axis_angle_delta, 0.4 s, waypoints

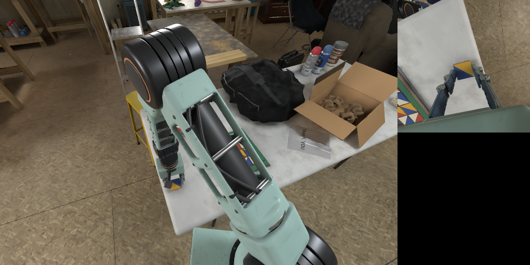R 319 278 54, 1 0 -100, -38 92 -1, 47. Base. Camera -4 142 799, 64 6 -77, 9 -100 0

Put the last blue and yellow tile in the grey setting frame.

position: 7.1 -6.4 3.1; rotation: 0.00 0.01 -1.00 20.9; gripper: 4.4
base: 0.0 0.0 0.0
